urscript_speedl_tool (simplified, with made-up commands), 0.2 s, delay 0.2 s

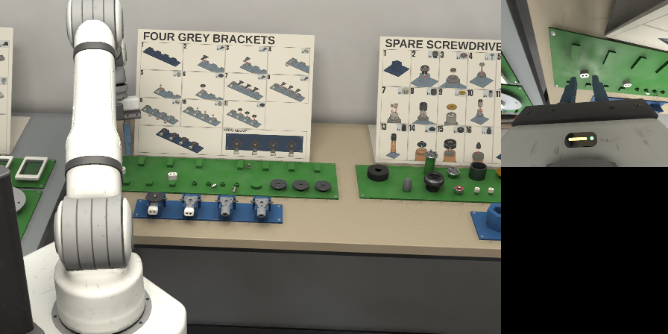R -280 975 1651, 9 94 -33, 97 0 25, 29. Base. Camera 1024, 1 52 85, 100 -2 0

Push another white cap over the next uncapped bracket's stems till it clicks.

speedl(in_tool([0.001, 0.003, 0.029, 0.02, 0.00, 0.04]), a=5)
rq_move(188)
set_base([0.000, 0.000, 0.00])
